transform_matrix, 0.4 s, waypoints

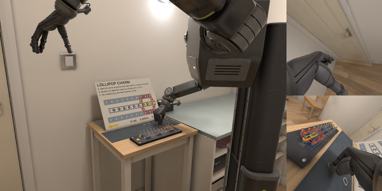R 220 -474 16, 0 0 -100, 77 64 0, 0, tips 13 35 105, 14 44 106, 6 37 58, -8 35 51, -18 34 46. L 568 70 461, 0 0 -100, -100 0 0, 81, tips 13 10 103, 18 -89 104, 3 -89 105, -11 -90 102, -24 -88 86. Base. Camera 238 682 466, 7 -97 -23, -100 -8 1
right matrix: -0.642 0.767 -0.003 0.220 0.767 0.642 0.001 -0.474 0.003 -0.001 -1.000 0.016; gripper: 0.000; thumb: 0.013 0.035 0.105; index: 0.014 0.044 0.106; middle: 0.006 0.037 0.058; ring: -0.008 0.035 0.051; little: -0.018 0.034 0.046
left matrix: 0.000 -1.000 -0.002 0.568 -1.000 0.000 0.002 0.070 -0.002 0.002 -1.000 0.461; gripper: 0.081; thumb: 0.013 0.010 0.103; index: 0.018 -0.089 0.104; middle: 0.003 -0.089 0.105; ring: -0.011 -0.090 0.102; little: -0.024 -0.088 0.086
base: 0.000 0.000 0.000

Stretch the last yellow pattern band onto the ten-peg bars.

right matrix: -0.642 0.767 -0.003 0.220 0.767 0.642 0.001 -0.473 0.003 -0.001 -1.000 0.017; gripper: 0.008; thumb: 0.013 0.025 0.105; index: 0.013 0.054 0.106; middle: 0.006 0.037 0.062; ring: -0.008 0.034 0.054; little: -0.017 0.033 0.050
left matrix: 0.000 -1.000 -0.001 0.568 -1.000 0.000 0.001 0.071 -0.001 0.001 -1.000 0.461
base: 0.000 0.000 0.001
